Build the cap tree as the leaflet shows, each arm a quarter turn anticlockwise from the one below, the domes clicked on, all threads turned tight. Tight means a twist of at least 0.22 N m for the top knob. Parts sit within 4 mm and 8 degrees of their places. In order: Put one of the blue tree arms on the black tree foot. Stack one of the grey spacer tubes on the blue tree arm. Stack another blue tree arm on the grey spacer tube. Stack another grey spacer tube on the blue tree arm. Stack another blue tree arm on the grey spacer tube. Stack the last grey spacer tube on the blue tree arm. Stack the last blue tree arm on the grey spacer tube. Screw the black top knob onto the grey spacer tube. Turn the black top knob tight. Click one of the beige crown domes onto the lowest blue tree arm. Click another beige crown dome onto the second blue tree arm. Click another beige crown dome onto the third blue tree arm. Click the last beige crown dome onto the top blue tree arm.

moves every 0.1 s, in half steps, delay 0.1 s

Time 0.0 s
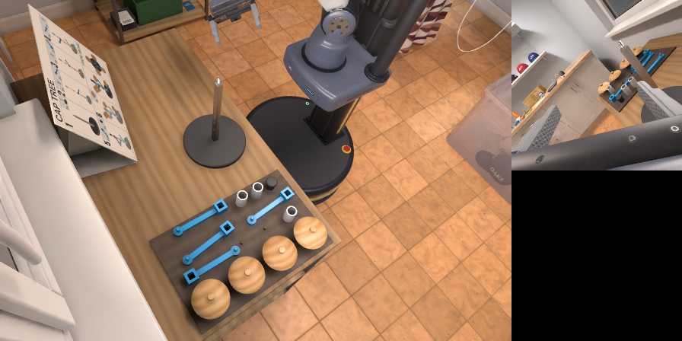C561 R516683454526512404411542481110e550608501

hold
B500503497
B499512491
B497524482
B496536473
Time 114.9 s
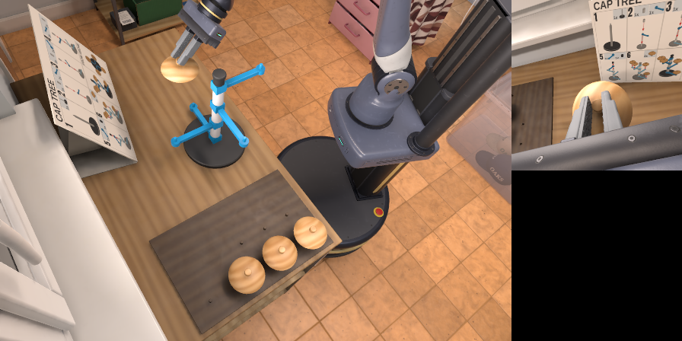C561 R482674421446572457438500578016e593604440

R572500584499510498500
R570508585500510500500
R569524582502510499500
R562546574502512499500
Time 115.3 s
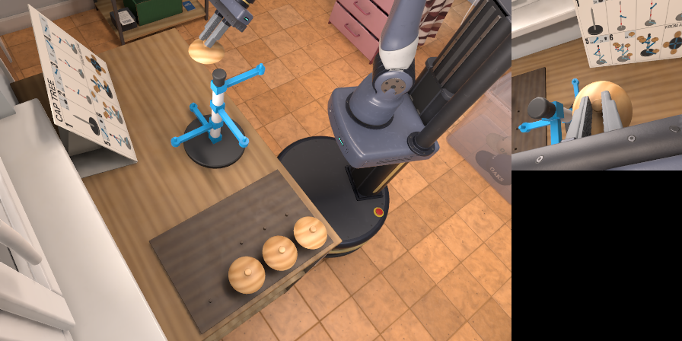C561 R497677439443572461444500583016e605600444

R548570559500512500500
R534590541500512500500
R522604525501512497500
R511608512501510497500
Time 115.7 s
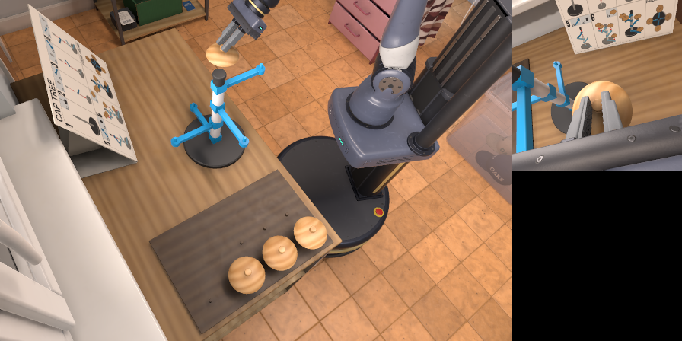C561 R505695449440572466451500587016e603600447

R503608505500508500500
R501606502500510500500
R503594501502508499500
R503572501502506499500
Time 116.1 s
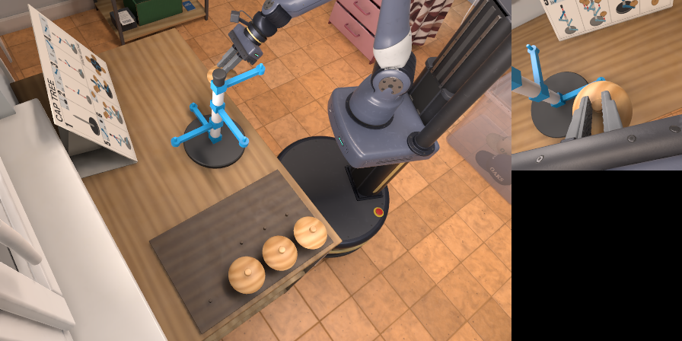C561 R505716450438573470457501590016e591605450

R503546501
R501516502
hold
hold
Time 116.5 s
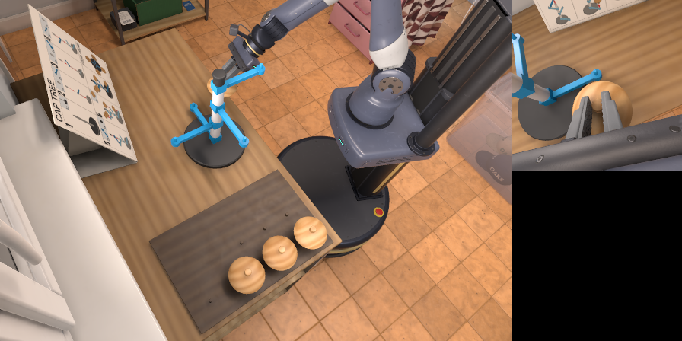C561 R505724450438573471458500591016e584609452

hold
hold
hold
R501498497
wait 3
R483500493
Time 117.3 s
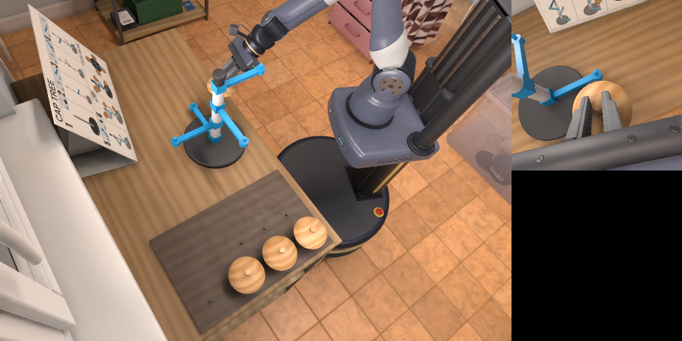C561 R505724449438573471458500591016e584609452

R465502484501502502500
R450502476
R442500474
R438500471499500503500
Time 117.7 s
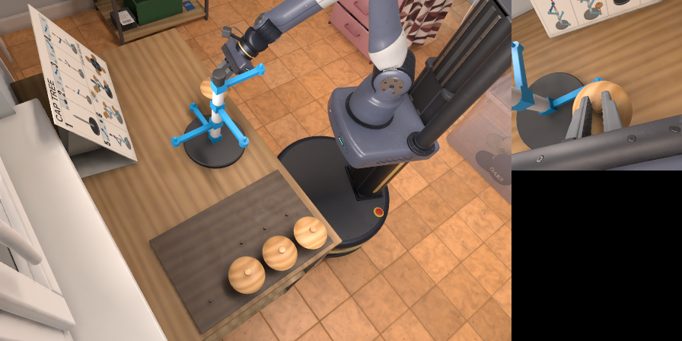C561 R496724446437573472459499591016e578612450

R441502472
R453500479501500502500
R466498486
R482502491
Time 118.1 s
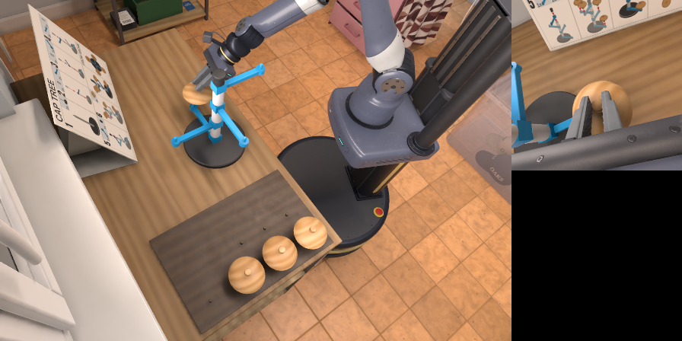C561 R485725440437572472459499591016e572616447

R496506497
R501510502
R503512501
R503514501
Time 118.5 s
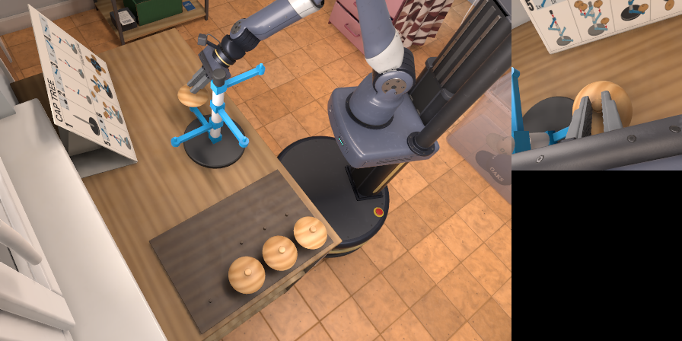C561 R483727440436572472459499591016e571618447

R503514501
hold
hold
hold
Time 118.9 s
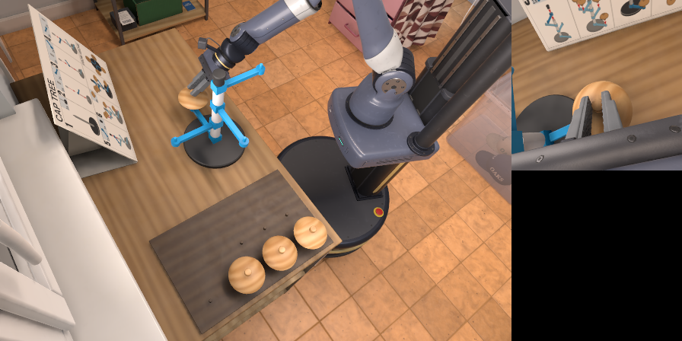C561 R483729440436572472459499591016e569619447

hold
R502508499
R502518499
R501520502
R501520502
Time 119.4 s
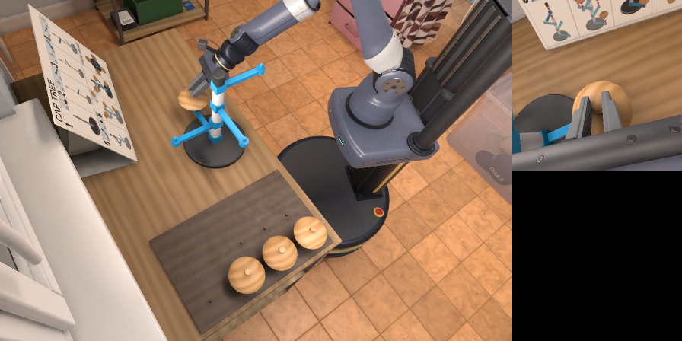C561 R483731439436572472459499591016e568620448

R503520501
hold
R503514501
R503506501
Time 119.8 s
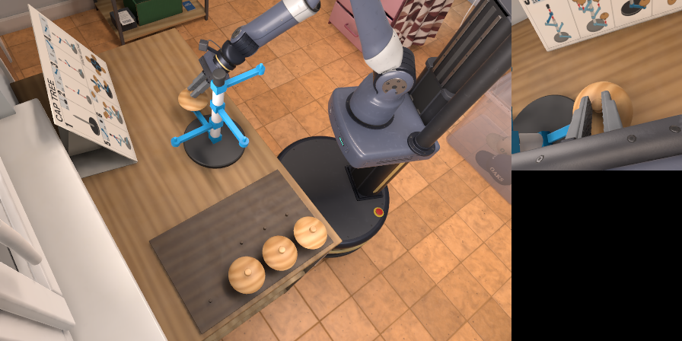C561 R483731439435571472459499591016e568620448

R501500502
R501494502
R501492502
hold
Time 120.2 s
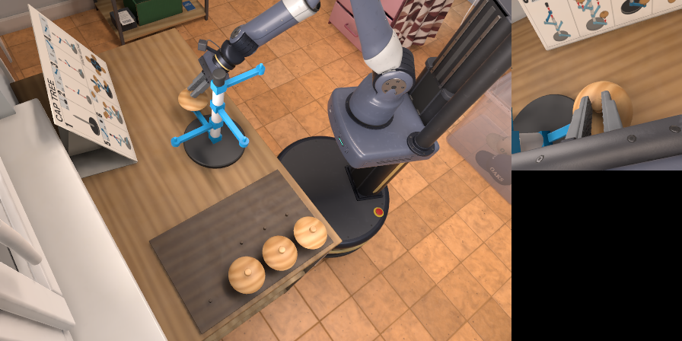C561 R483731439436572472459499591016e569620447

hold
R501496502
R501500502501500502518
hold
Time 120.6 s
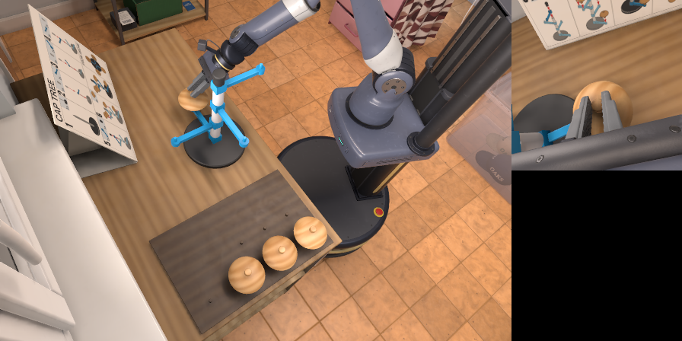C561 R483731439436572472459499591017e568620447

R501500502500500500500
hold
R503496501
R509480504
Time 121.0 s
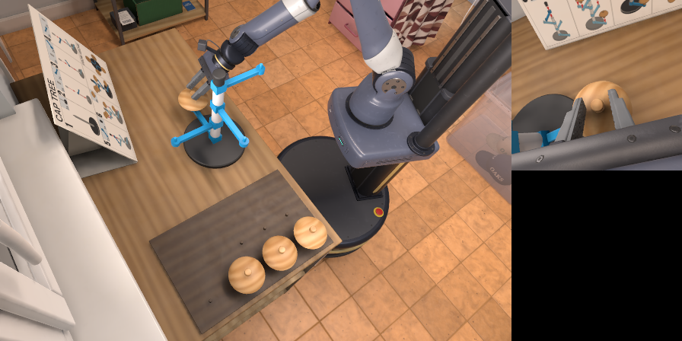C561 R483731440436572472459499591034e568619447

R514460506
R517436507500504504500
R513418507500508509496
R505402506501512515500
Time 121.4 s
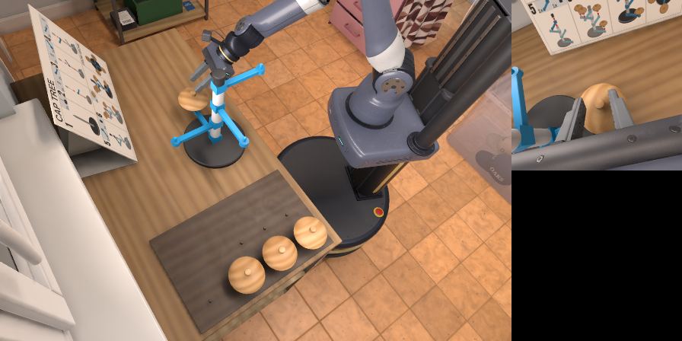C561 R486720441434571474461498592034e574615447

R499392503503514519500
R502386499501516520500
R510388497499516521500
R529400487497516517500
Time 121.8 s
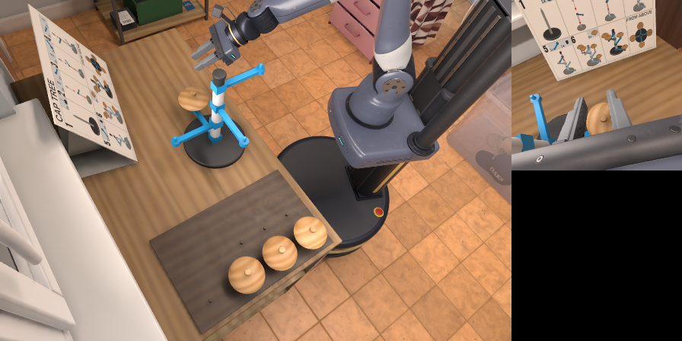C561 R486697441423561482472492596030e590605443

R550414475496516513500
R570434462496512509500
R586458456496508505500
R592476451495504503500
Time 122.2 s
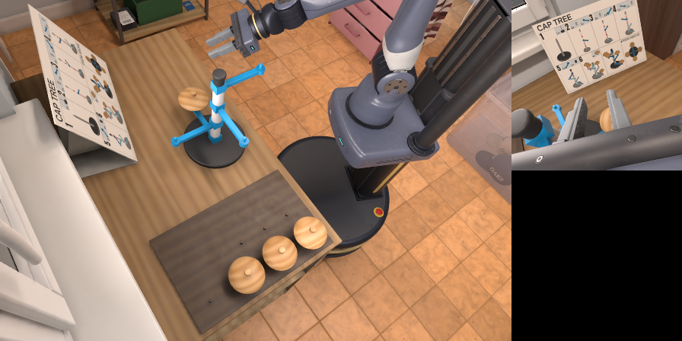C561 R498681435416553489482493598030e611598439

R594488447494500501500
R594496443491498500500
R588500439491494500500
R580508432494490496500
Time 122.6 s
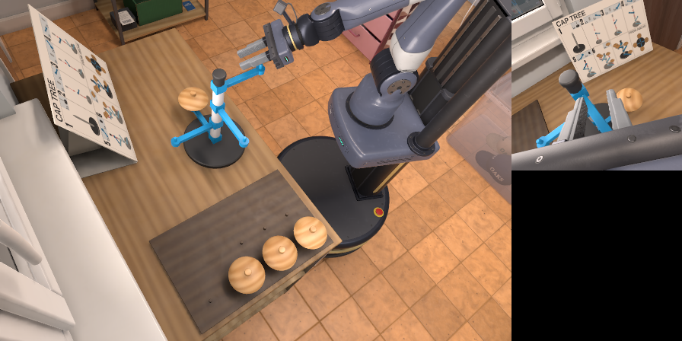C561 R519678423416552486483498598030e633596439

R570514426495490496500
R561524417499486494500
R552530408498482492500
R541538400498482487500
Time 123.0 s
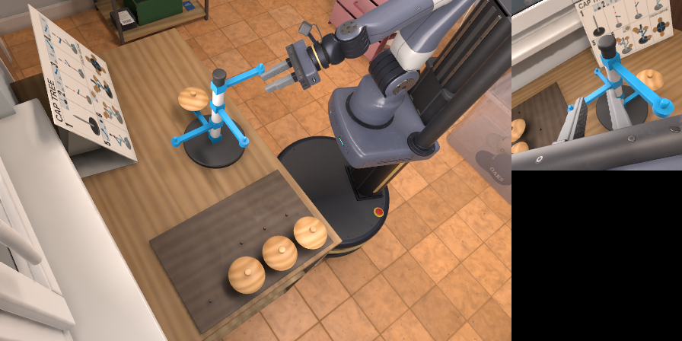C561 R535681404420555476473502596030e643598445

R533544398501484484500
R526548397505484484500
R522550399505484484500
R521550400506486486500
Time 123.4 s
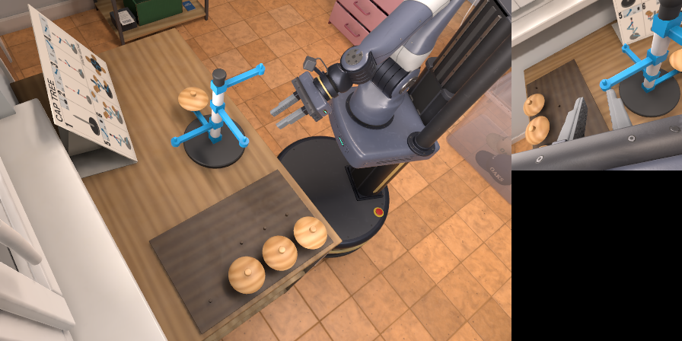C561 R541690385428563470464503593030e634597442

R521548400507488487500
R522546401505492488500
R522546401506494490500
R520546402507494492500
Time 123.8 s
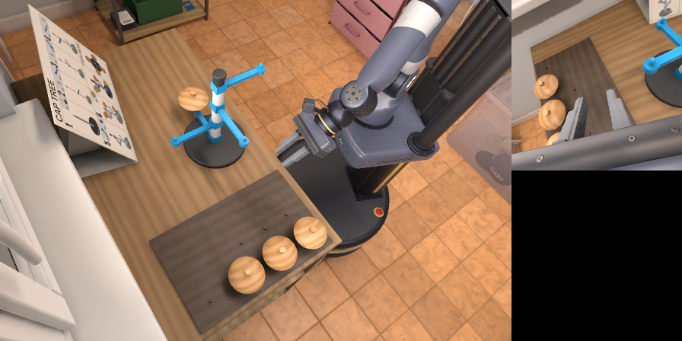C561 R546701360437571469458501591030e618598424

R521544404505496493500
R521544404504498494500
R519544405504500494500
R517542406
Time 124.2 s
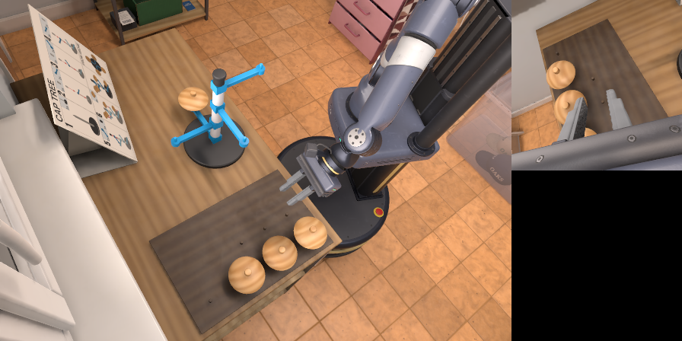C561 R551711339441576472457500590030e612604405

R518538412501502497500
R516532427501502497500
R512524444
R507512470
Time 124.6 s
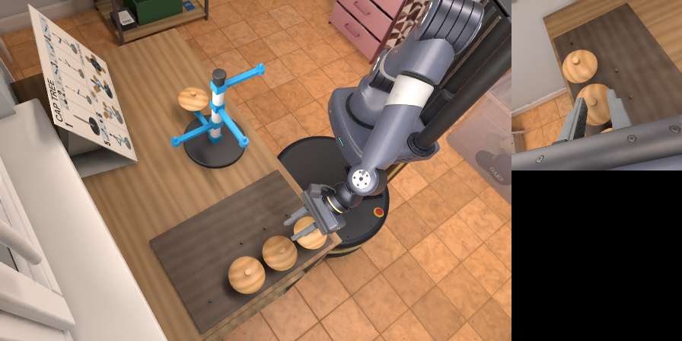C561 R553718323442577473458499591030e610610393

hold
hold
R499498503
R499500503500502500500
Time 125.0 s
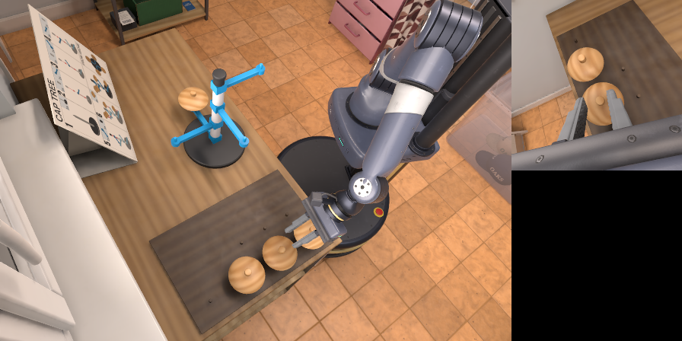C561 R554719321442577473458500591030e610612390

R497508499
R491528496
R485548492
R484556490
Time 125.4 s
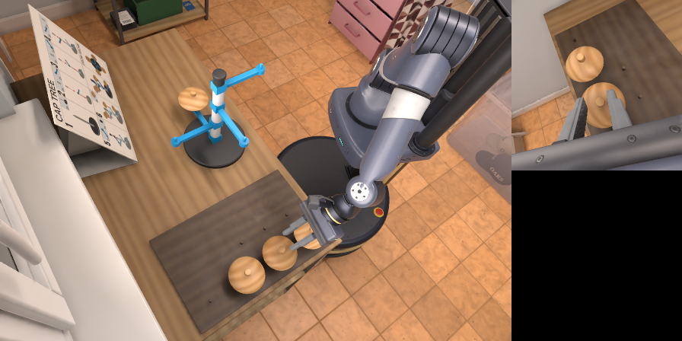C561 R553724320442577474458500591030e609614388

R487552493
R491544496
R495530498
R498516501
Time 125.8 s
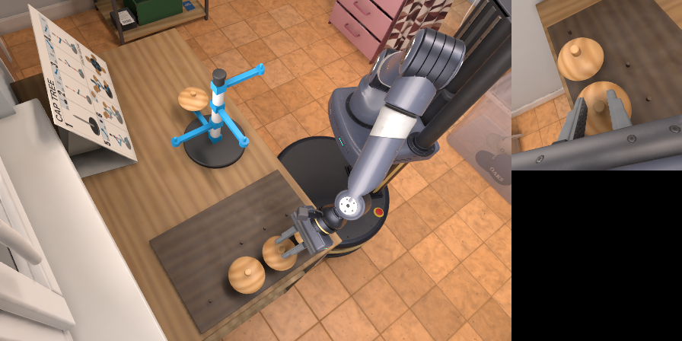C561 R550735318442577474458499591030e605621380

hold
R501500502
R501500502499500498478
hold
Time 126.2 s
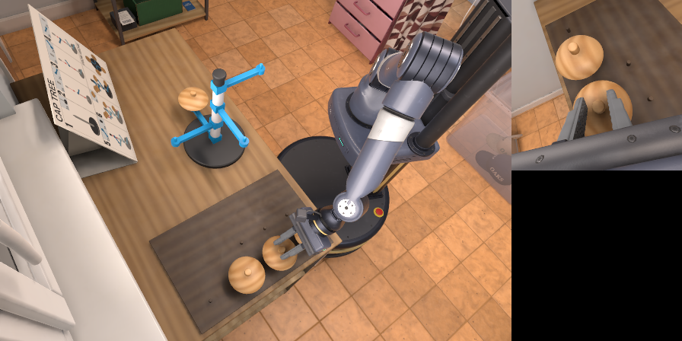C561 R550736318442577474458500591030e604623379

hold
hold
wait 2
R501496502
R497478504
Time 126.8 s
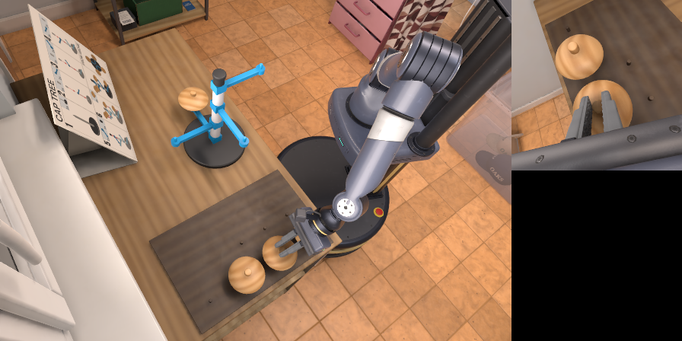C561 R550736318442577474458500591016e604623379

R495454507500502500500
R474446529500510500500
R447454554500518500500
R430464569500524500500
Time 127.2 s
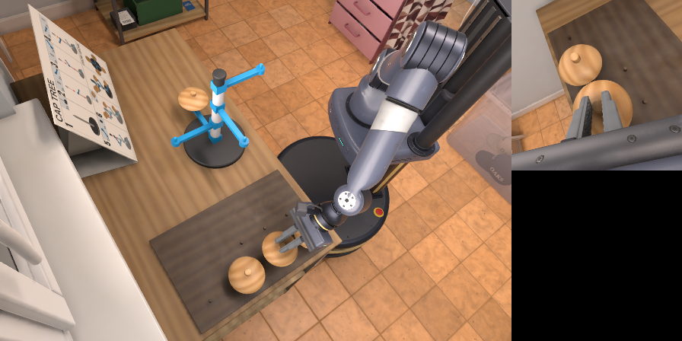C561 R546728322441577476463500593016e603617386

R425466574501528502500
R425468574501528502500
R424468575500528500500
R424468575500526500500
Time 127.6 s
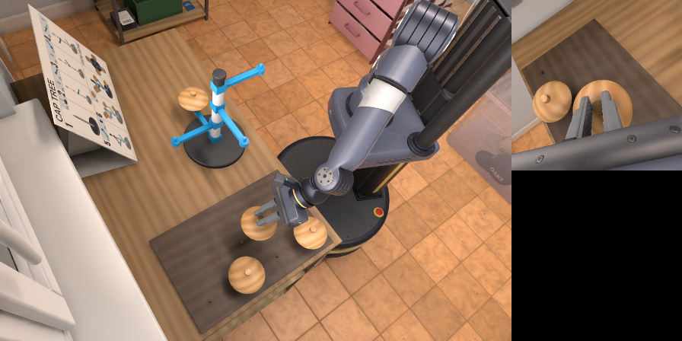C561 R531722336438577487480500598016e600615392

R425466577501526502500
R426468576501528502500
R426468576500528500500
R425468577500528500500
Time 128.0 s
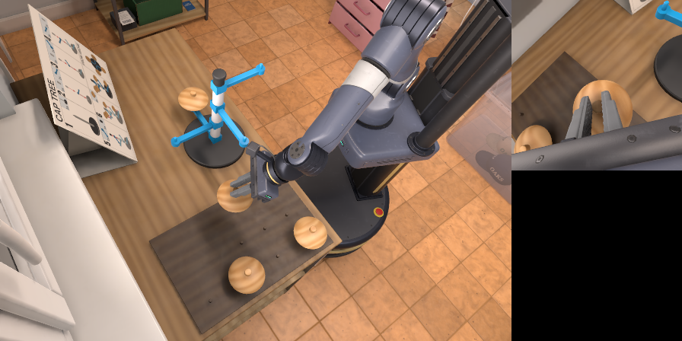C561 R515715352437577500500500600016e594613399

R426468576500526500500
R427468573501526502500
R431470571501526502500
R445476559500522500500
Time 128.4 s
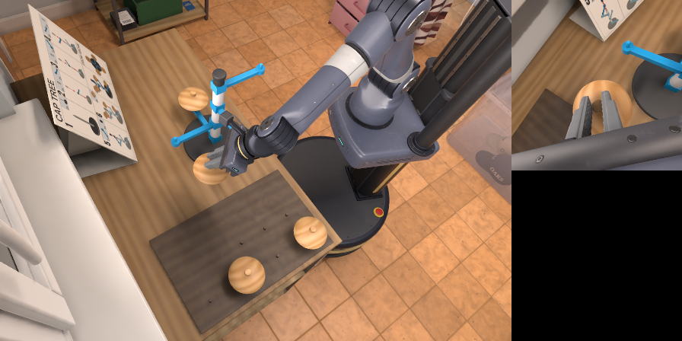C561 R498708368438577513520500598016e588613404

R458480546500516500500
R477486525499508503500
R492494511
hold
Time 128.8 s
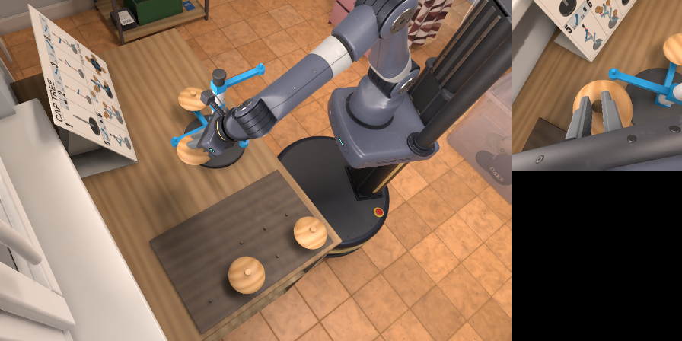C561 R489704378440577520532500595016e584615407

hold
R485498519
R466500540
R451502554
